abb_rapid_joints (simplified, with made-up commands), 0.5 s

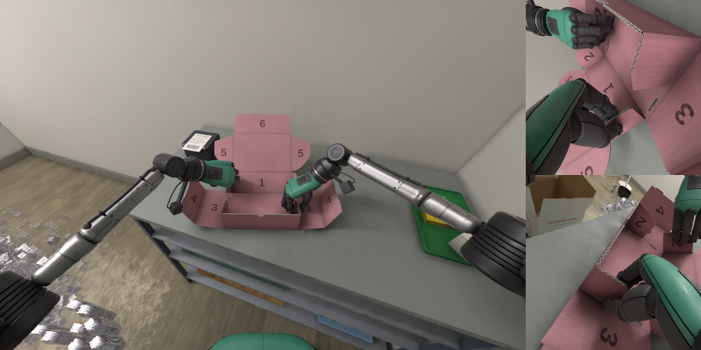R joints 57 37 -64 78 99 -73 -63, 466 -100 24, -15 1 -99, -7 100 2, 0, tips 15 41 124, 21 53 126, 4 54 125, -12 47 121, -28 50 110. L joints 32 37 -35 98 64 -55 -79, 555 120 66, 62 0 -78, 7 100 6, 0, tips 15 -41 124, 20 -53 125, 4 -53 126, -13 -51 122, -28 -49 110. Torso joints 294. Base. Head 0 40. Camera 116 1 533, 71 0 -70, 1 -100 0
T_ROB_R: MoveAbsJ [56.9,36.5,-64.2,77.9,98.8,-73.4,-62.9], v10, fine, tool0;
T_ROB_R: g_MoveTo 0.0;
T_ROB_R: Set_thumb [14.9,40.5,124.3];
T_ROB_R: Set_index [21.0,53.0,125.9];
T_ROB_R: Set_middle [4.0,53.9,125.1];
T_ROB_R: Set_ring [-12.0,46.6,121.4];
T_ROB_R: Set_little [-27.8,49.9,109.7];
T_ROB_L: MoveAbsJ [32.5,36.9,-34.7,98.3,63.5,-55.0,-79.0], v10, fine, tool0;
T_ROB_L: g_MoveTo 0.0;
T_ROB_L: Set_thumb [14.7,-40.8,123.9];
T_ROB_L: Set_index [20.3,-53.3,125.0];
T_ROB_L: Set_middle [3.6,-52.5,125.9];
T_ROB_L: Set_ring [-12.8,-51.3,122.3];
T_ROB_L: Set_little [-27.9,-49.0,109.6];
Set_torso [294.1];
Set_base [0.0,0.0,0.0];
Set_head [0.3,40.3];

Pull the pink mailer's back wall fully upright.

T_ROB_R: MoveAbsJ [56.6,36.3,-64.5,77.3,98.5,-73.2,-63.4], v10, fine, tool0;
T_ROB_R: Set_thumb [14.7,55.7,118.8];
T_ROB_R: Set_index [20.1,41.2,120.8];
T_ROB_R: Set_middle [4.1,49.0,122.4];
T_ROB_R: Set_ring [-12.4,46.0,121.1];
T_ROB_R: Set_little [-27.7,49.9,109.7];
T_ROB_L: MoveAbsJ [22.2,39.7,-33.8,106.6,50.9,-40.8,-78.0], v100, fine, tool0;
T_ROB_L: Set_thumb [18.8,-67.4,111.0];
T_ROB_L: Set_index [19.7,-39.4,119.1];
T_ROB_L: Set_middle [4.5,-43.6,121.5];
T_ROB_L: Set_ring [-11.9,-45.1,119.6];
T_ROB_L: Set_little [-27.8,-49.0,109.6];
Set_head [0.5,40.3];
